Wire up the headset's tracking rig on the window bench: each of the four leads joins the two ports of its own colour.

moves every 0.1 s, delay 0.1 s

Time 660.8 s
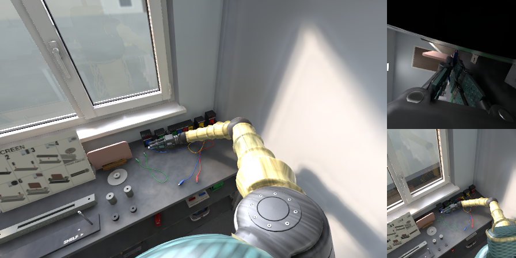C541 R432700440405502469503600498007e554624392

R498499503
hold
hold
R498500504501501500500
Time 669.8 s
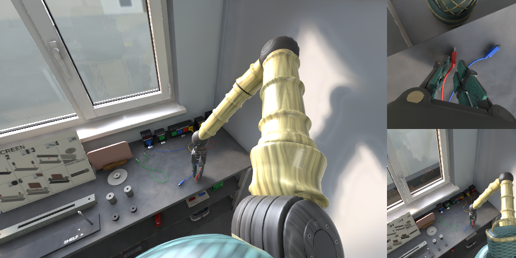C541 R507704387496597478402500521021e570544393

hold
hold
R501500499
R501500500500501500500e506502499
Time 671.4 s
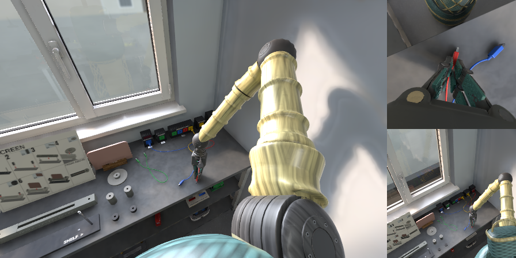C541 R507704387495597478403500523008e570544393

R498478509506508494500
R498484514510513491500e447463499
R496487518513516490500e441464497
R496487520514517490500e438469495
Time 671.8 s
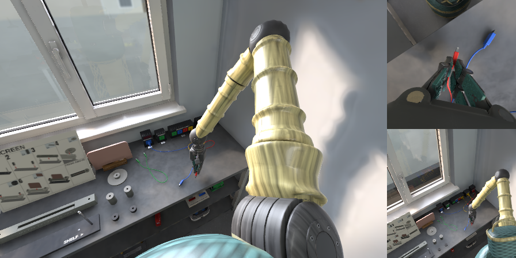C541 R507696392501599489407505537008e559532392

R498487520515518491500e437471492
R497486520516518493500e447477491
R496486520516518494500e463485492
R496485522516518495500e476491494
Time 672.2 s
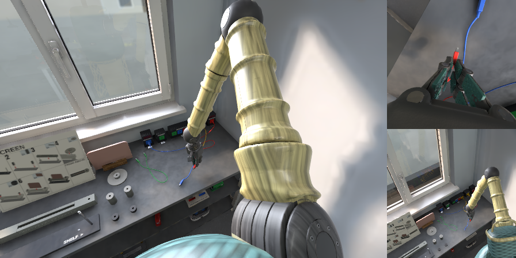C541 R506690401513599510421505562008e535520389

R497487523517519496500e488498498
R496488524518519497500
R495490525518519499500
R494491525519519501500
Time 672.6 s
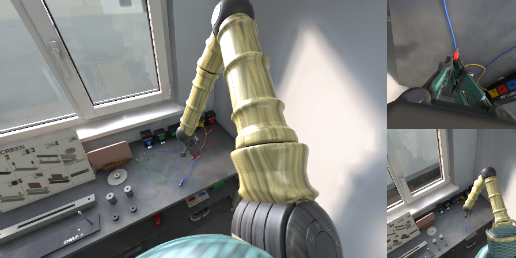C541 R504684413525592531445487582008e527518387

R494493526519519502500
R493496527519518503500e493514506
R493499528519518502500e488518507
R493501527518519500500
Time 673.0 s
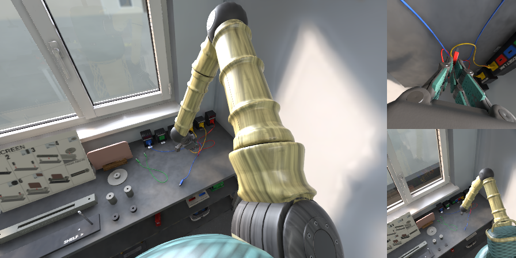C541 R501682425534581547470462587008e523523390

R492503527517519499500
R492505526518518499500
R492506524518516499500
R493506523518515498500e468529503
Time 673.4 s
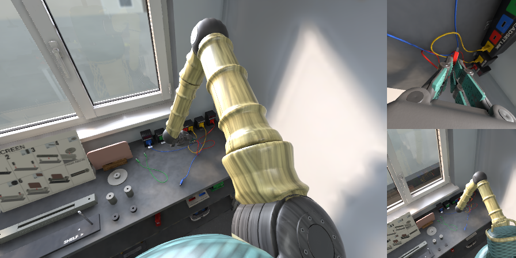C541 R498684435547569555491442581008e513530391

R492507523519514498500e469531502
R493507522520513498500e466533500
R493507521520512498500e468533499
R493506521520510498500e469535498
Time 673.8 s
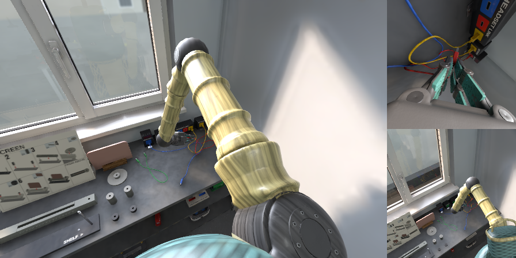C541 R495687447563548561505419559008e496547392

R493506520521509498500e469536496
R493506520522508497500e472537495
R493506519522506497500
R494506519521505497500
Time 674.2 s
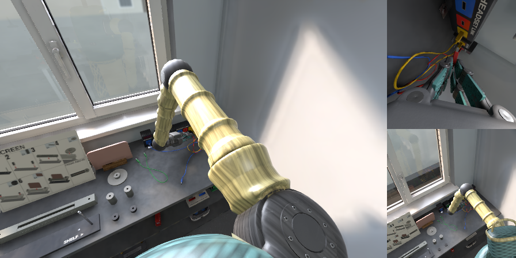C541 R493690455572528563508406533008e486560391

R494506518521504497500
R494507516519503497500
R497514510512501498500e491536495
R499518504505500499500e499527498
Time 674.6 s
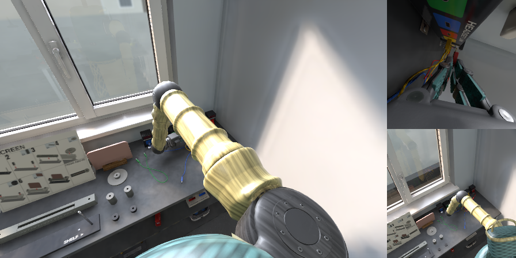C541 R490693462577507564505400504008e477578387

R501512500e499516499
hold
hold
hold
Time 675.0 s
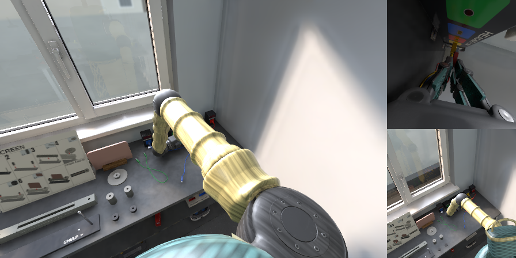C541 R490698463577505564505400502008e476586387

R500500500
hold
R500500501
hold
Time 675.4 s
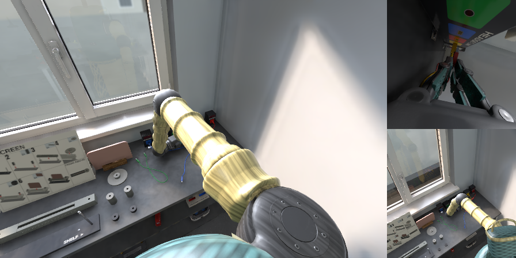C541 R490698463577505564505400502008e476585386

R501500500
hold
hold
hold
R498501504500500498500
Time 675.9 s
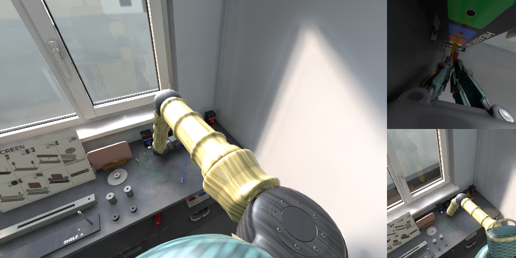C541 R490698463577505564505400502008e476586387

R496503508500500496500
R496503507
R497501504
R498500502
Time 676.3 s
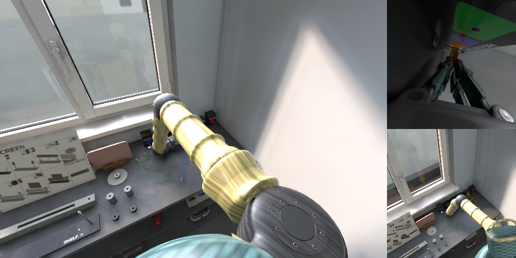C541 R489699466577502564501400502008e475590386

R498499502
R498499503
R498499504
hold
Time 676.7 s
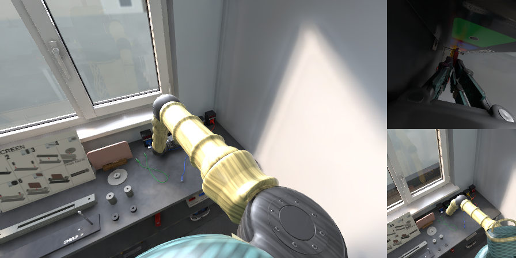C541 R488699467577502564501400502008e475591385

hold
R498499503
hold
R498499503
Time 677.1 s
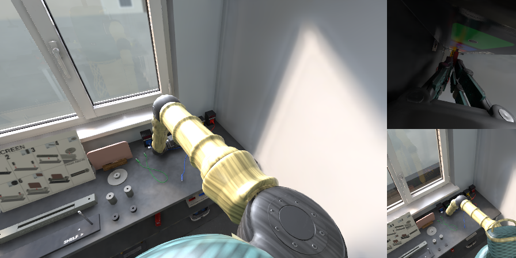C541 R488699468577502563501400502008e475591385

hold
R499499502500499500500
hold
R499499503
R498499505
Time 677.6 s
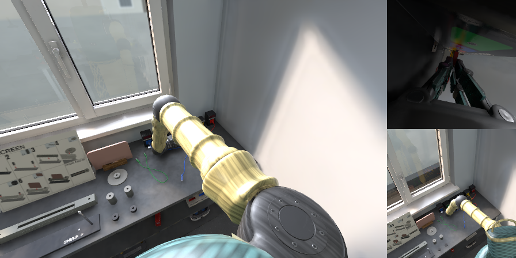C541 R488699468577502564501400502008e474591386

R497500507501499500500
R496500508
R496499508
hold
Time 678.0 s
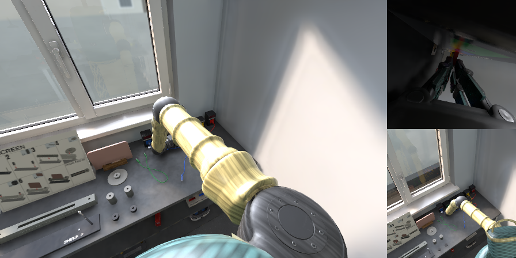C541 R487699469578502563501400502008e474593386

hold
R499499504
R501499501e504496503
R501499500e505496503
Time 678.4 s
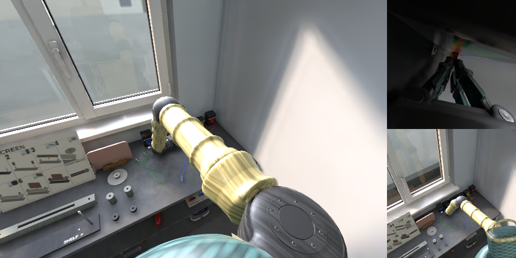C541 R488699469577502564501400502008e475592385

R501499499e501498501
hold
hold
R500499499500500500510
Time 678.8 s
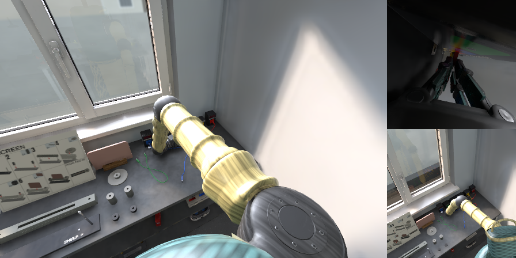C541 R488699469577502564501400502008e475592386

R499499499
R497499498
R495499496501500500503
R492496493
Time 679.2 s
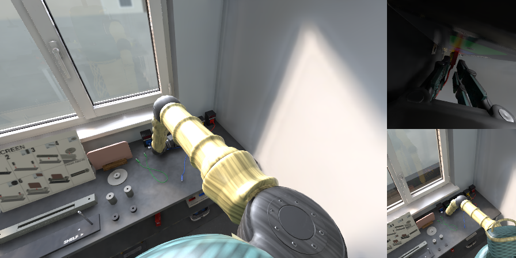C541 R487699468577502564501400501021e474592385

R490491492500500500503
R492481494
R496472496
R499472498e502473503
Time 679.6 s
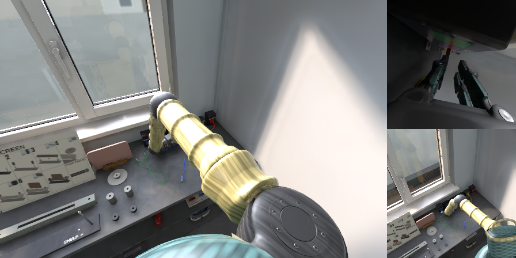C541 R484694465577502564501400501024e473587385

R500479499e504479504
R500489500
hold
hold
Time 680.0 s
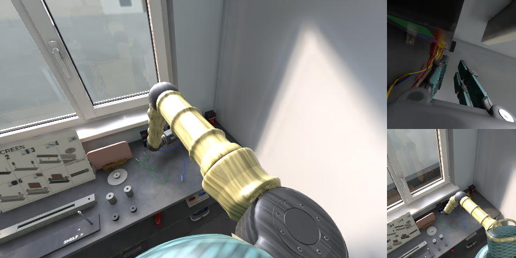C541 R483686465577502564501400502024e473578385

hold
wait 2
R500499499
hold
hold
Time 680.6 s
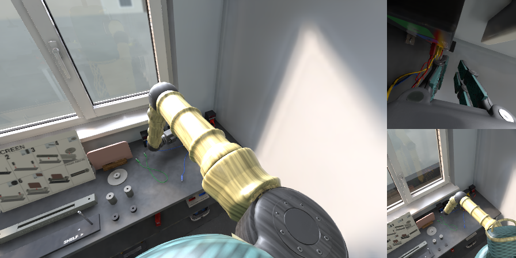C541 R483686465577502564501400501024e473578385

hold
R500500495495499501503
R500500491489498501507
R501498486484498501500
R501499483480497502505e516466506
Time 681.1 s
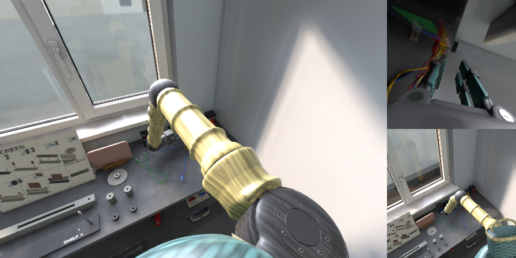C541 R484686462575510565502401513031e475571386

R501499482478496502500e521464507
R501500481477495502505e522468507
R501500480477493501500e523469506
R501499480478492501505
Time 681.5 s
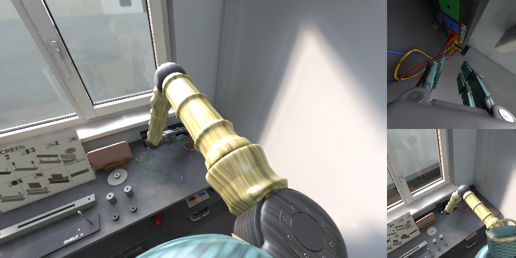C541 R484686454570533563502410545041e484556389

R501499479478491502500
R501500479479490502503
R501500479479489502500e528475504
R500500479479487501500e530478504
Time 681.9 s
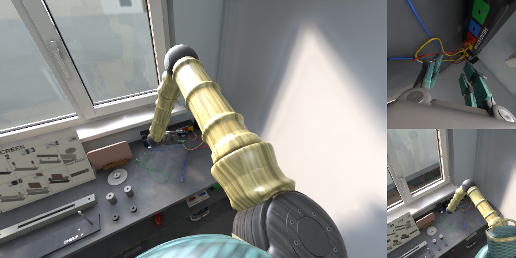C541 R484686446561552560496427568050e492547390

R501500479480486501500e532479504
R501500478481486502500
R500499477482484502500
R501499477482482502500
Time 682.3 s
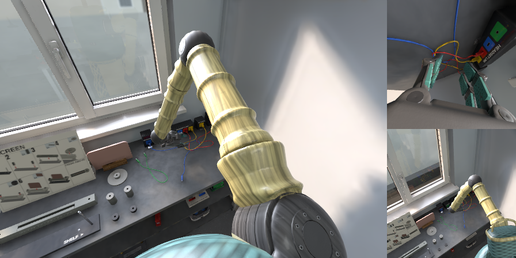C541 R484687435546572552479453585050e508535392

R501499476482482501500e531485501
R501499476481482499500e529489501
R502500477481482498500e524490500
R502500476480482498500e522491499
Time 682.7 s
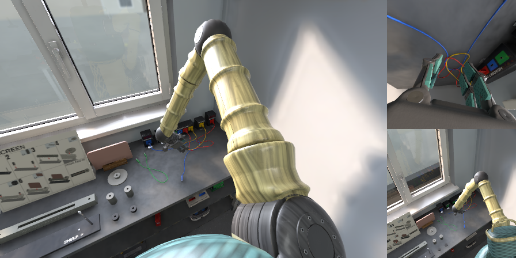C541 R484687426534584543457473586050e517531392

R501499476480482499500e523493500
R501499476481482500500e526496501
R501499477482482502500e530499502
R501500477482481503500e535504503
